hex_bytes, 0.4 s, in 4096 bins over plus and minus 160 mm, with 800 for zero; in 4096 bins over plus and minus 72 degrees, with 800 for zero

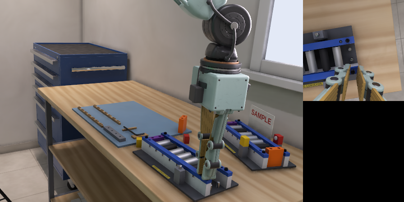R 155 349 662, -1 100 0, 28 0 -96, 15. Base. Camera 429, 2 27 96, 100 -6 0

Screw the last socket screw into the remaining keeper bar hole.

8017F08017F97FD417EB3800800800
